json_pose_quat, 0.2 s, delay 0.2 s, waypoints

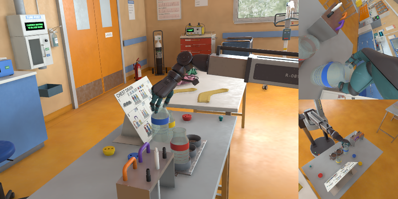R 723 212 998, 40 -7 -92, 14 99 -1, 49, tips 15 14 122, 24 78 123, 6 78 123, -8 28 65, -16 31 56. Base. Camera 120 1106 1374, 56 -77 -30, -82 -57 -6
{"arm": {"position": [0.723, 0.212, 0.998], "rotation": [0.205, 0.067, 0.976, -0.021], "gripper": 0.049, "thumb": [0.015, 0.014, 0.122], "index": [0.024, 0.078, 0.123], "middle": [0.006, 0.078, 0.123], "ring": [-0.008, 0.028, 0.065], "little": [-0.016, 0.031, 0.056]}, "base": [0.000, 0.000, 0.000]}

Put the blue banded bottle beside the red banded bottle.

{"arm": {"position": [0.635, 0.147, 0.963], "rotation": [0.189, 0.090, 0.978, -0.018], "gripper": 0.034, "thumb": [0.016, 0.039, 0.116], "index": [0.023, 0.065, 0.122], "middle": [0.006, 0.065, 0.120], "ring": [-0.008, 0.028, 0.064], "little": [-0.016, 0.031, 0.057]}}
